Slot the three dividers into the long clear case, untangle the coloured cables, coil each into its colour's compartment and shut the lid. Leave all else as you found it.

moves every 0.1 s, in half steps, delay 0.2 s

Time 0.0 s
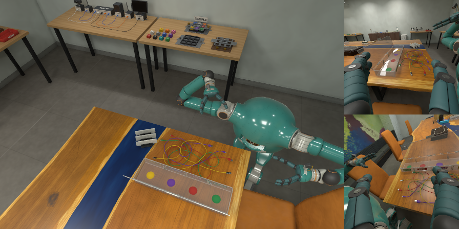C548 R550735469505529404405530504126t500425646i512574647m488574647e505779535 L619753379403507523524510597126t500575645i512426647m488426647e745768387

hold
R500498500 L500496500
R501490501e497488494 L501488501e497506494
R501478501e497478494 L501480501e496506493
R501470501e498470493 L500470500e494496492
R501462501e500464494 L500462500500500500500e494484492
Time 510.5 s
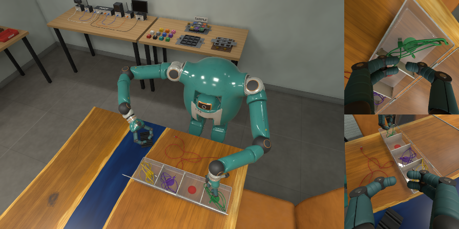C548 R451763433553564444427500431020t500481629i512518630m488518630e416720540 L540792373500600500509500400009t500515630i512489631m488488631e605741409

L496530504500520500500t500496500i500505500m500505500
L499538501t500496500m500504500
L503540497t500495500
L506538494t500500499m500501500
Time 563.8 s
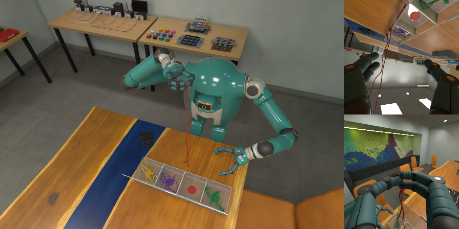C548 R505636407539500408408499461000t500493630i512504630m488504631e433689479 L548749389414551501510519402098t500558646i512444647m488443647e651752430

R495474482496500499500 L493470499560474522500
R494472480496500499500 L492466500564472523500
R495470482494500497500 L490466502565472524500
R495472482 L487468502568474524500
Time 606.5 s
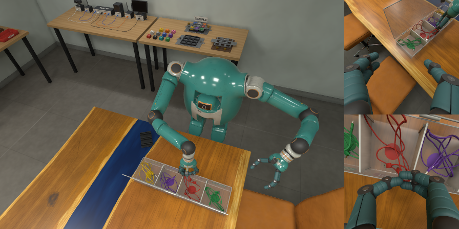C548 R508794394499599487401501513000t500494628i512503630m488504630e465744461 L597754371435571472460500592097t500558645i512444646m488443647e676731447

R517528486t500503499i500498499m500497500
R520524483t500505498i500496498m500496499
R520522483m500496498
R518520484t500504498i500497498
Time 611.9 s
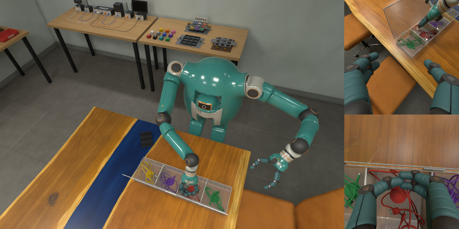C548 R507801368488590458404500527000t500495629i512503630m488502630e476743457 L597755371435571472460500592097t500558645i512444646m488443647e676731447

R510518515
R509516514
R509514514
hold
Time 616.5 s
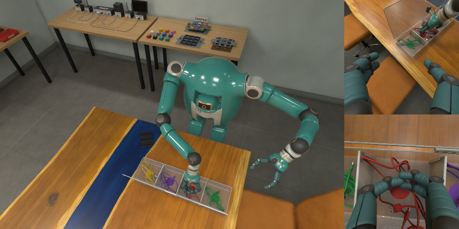C548 R510807373488590458404500527000t500496629i512503630m488502630e475747459 L597755371435571472460500592097t500558645i512444646m488443647e676731447

R500480500
R500474500
R500472503e496496499
R500462503
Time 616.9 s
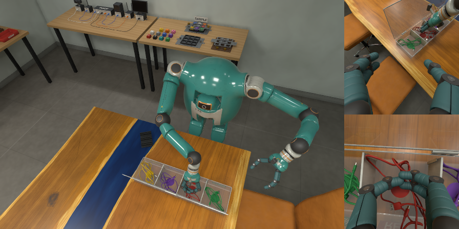C548 R510804373488590458404500527000t500496629i512503630m488502630e474745458 L597754371435571472460500592097t500558645i512444646m488443647e676731447

R499454504
R494450509t500501500i500500499m500501500
R489450514t500499500i500501500
R475454526499502501500
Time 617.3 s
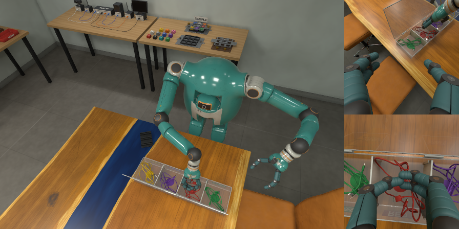C548 R510794374488590458404500527000t500495629i512503630m488502630e471742458 L597755371435571472460500592097t500558645i512444646m488443647e676731447

R461460537496502501500t500501500i500499500
R450466546494502500500
R444470549496502501500
R444470549494502503500e438504541
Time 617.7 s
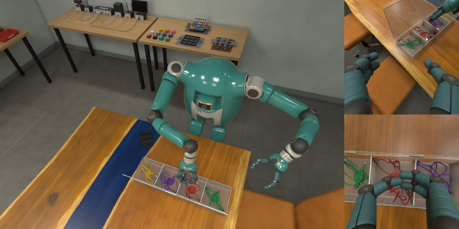C548 R502785382487588455404500528000t500495629i512504631m488504631e459741462 L597755371435571472460500592097t500558645i512444646m488443647e676731447

R446470550494502503500t500500499i500499499
R446472550496502501500
R448474547496502501500
R458480537496502501500
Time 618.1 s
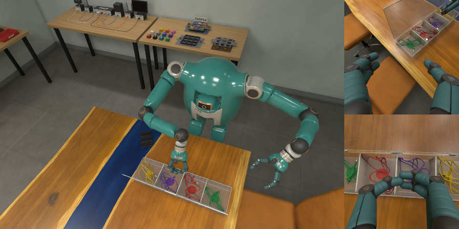C548 R490778393486586452404500529000t500495629i512504631m488504631e446741472 L597754371435571472460500592097t500558645i512444646m488443647e676731447

R472486523t500501500
R486494512
R497498503500502500500
hold
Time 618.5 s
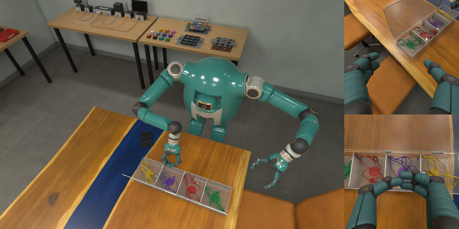C548 R483775399485585450405500530000t500495629i512503630m488504630e439740478 L597755371435571472460500592097t500558645i512444646m488443647e676731447

hold
hold
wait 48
R497500500500498500500
R477504500501494501500
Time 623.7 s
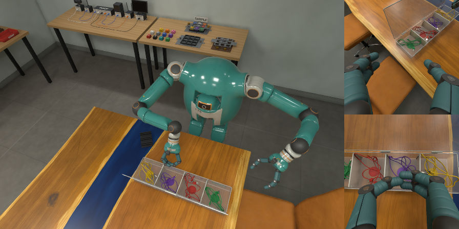C548 R483775399484585450405500531000t500495629i512503630m488504630e439740478 L597755371435571472460500592097t500558645i512444646m488443647e676731447

R458510501503490500500
R442514499504486499500
R434514500507482498500
R432514501507482498500
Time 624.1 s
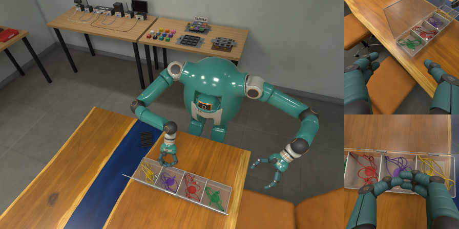C548 R475777399488586451403500524000t500495629i512503630m488504630e434738483 L597755371435571472460500592097t500558645i512444646m488443647e676731447

R432514501507482498500
R432516501506482500500
R434514500504484499500
R448512499504488499500
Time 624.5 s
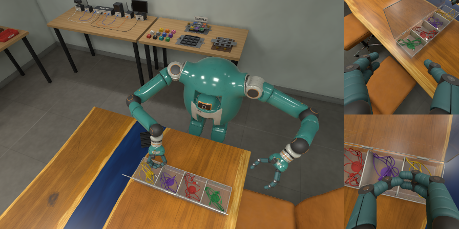C548 R460780399495589454401500510000t500495629i512503630m488504630e428735491 L597755371435571472460500592097t500558645i512444646m488443647e676731447

R465508499503490500500
R483504500
hold
R500500500
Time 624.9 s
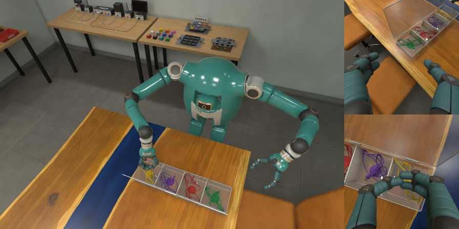C548 R452782399499590456400500503000t500495629i512503630m488504630e426734494 L597755371435571472460500592097t500558645i512444646m488443647e676731447

hold
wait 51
R504510490496486499500
R507520479491472497500
R509530467486460497500
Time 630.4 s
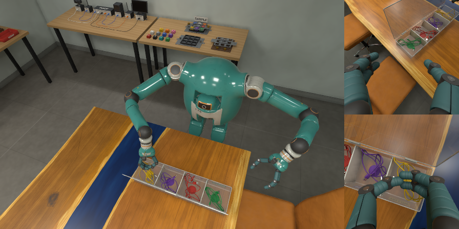C548 R452782399500590456400500501000t500495629i512503630m488504630e426734494 L597755371435571472460500592097t500558645i512444646m488443647e676731447

R509534462483452497500
R507536470486460497500
R505532480490472499500
R503534491494486500500
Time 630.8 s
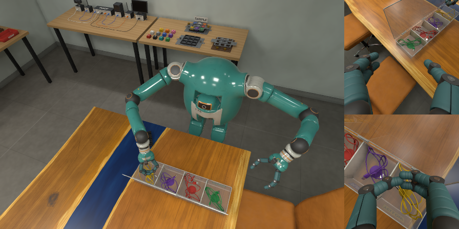C548 R454789392516585450404501471000t500495629i512503630m488504630e428738493 L597755371435571472460500592097t500558645i512444646m488443647e676731447

R500538500
R496536507500500500500
R494532509
R495528514
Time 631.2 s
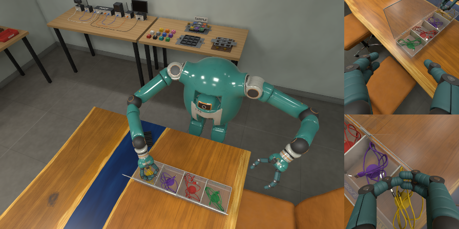C548 R455797390521583449407500462000t500495629i512503630m488504630e429742494 L597755371435571472460500592097t500558645i512444646m488443647e676731447

R493526518
R490520519t500503498i500497498m500496498
R490518519t500504498i500496498m500495498
R490516519
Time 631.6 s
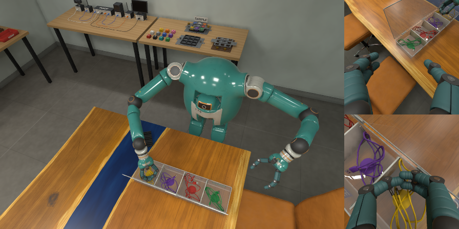C548 R453803393521583449408500462000t500495629i512503630m488504630e429744497 L597754371435571472460500592097t500558645i512444646m488443647e676731447

R493512518t500504498i500496498m500496498
R493496516
R495476511
R494466509501498501500
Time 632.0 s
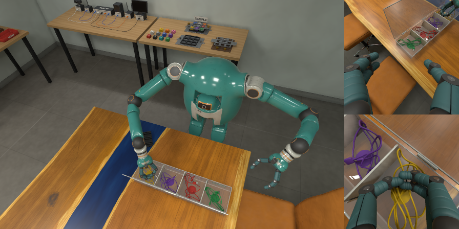C548 R451805398521583449408500462000t500496629i512502630m488502630e427745501 L597755371435571472460500592097t500558645i512444646m488443647e676731447

R494464509504492504500
R490462513511480511500
R488460516521466518500
R482460519529458525500t500501500i500500499m500500499
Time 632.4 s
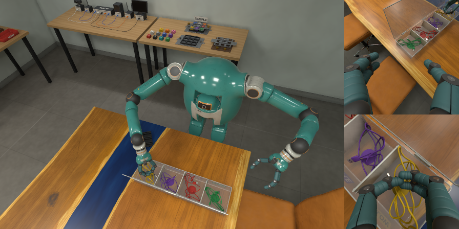C548 R450798400521585452409499458000t500496629i512502630m488502630e425739500 L597755371435571472460500592097t500558645i512444646m488443647e676731447

R481466523532454528500t500499500i500501500m500501500
R475480529530454526500
R472494532530454526500t500500499
R474506527527460524500t500501500i500499500
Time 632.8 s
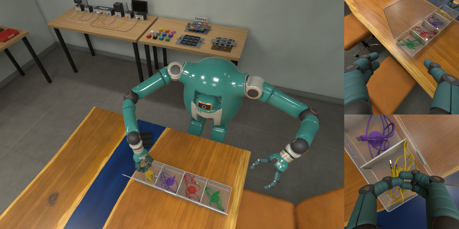C548 R446790405516596477428495431000t500495629i512504630m488503630e426729491 L597755371435571472460500592097t500558645i512444646m488443647e676731447

R479514522521468518500t500501500
R487526513511482511500
R496534504504494504500
R500538500
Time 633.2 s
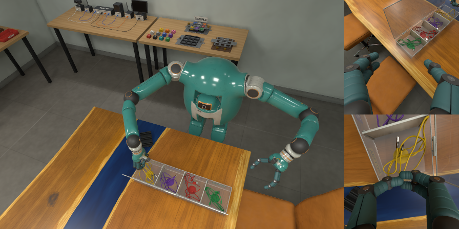C548 R440792411504600498450500414000t500495629i512504631m488504631e428727486 L597755371435571472460500592097t500558645i512444646m488443647e676731447

R503536497
R506534494t500501499i500498499m500498499
R510530493t500503498i500497498m500496498
R514524491t500504497i500496497m500495497
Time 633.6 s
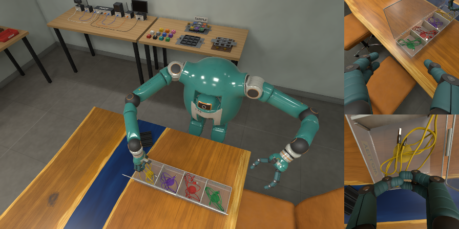C548 R440800411503600499451501413000t500495629i512504631m488504631e430731485 L597754371435571472460500592097t500558645i512444646m488443647e676731447

R514518491i500496498m500496498
R514504491
R511488494
R507474498
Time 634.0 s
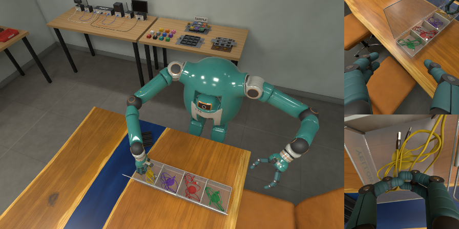C548 R443805409503600499451501413000t500496628i512502630m488501629e432733482 L597755371435571472460500592097t500558645i512444646m488443647e676731447

R504464501499502499500e492492506
R504460504494510494500
R509460506489520489500
R514452508481532479500
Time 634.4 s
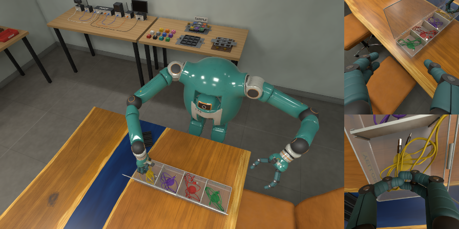C548 R445799409504600498449500414000t500496628i512502630m488501630e430731484 L597755371435571472460500592097t500558645i512444646m488443647e676731447

R520444514474540472500
R521444515473542471500t500501500i500500499m500501500
R521448512477540472500t500499501i500501500m500502500
R514464508484528479500
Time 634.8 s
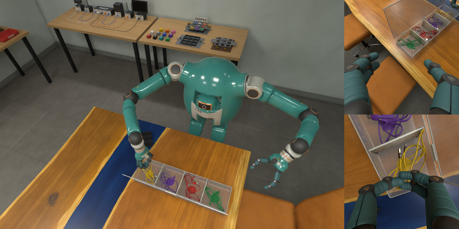C548 R449788411517596479429497430000t500496628i512502630m488502630e422729498 L597754371435571472460500592097t500558645i512444646m488443647e676731447

R509478506490516487500t500500501
R504490501494508494500t500501500i500499500m500499500
Rm500499500
hold
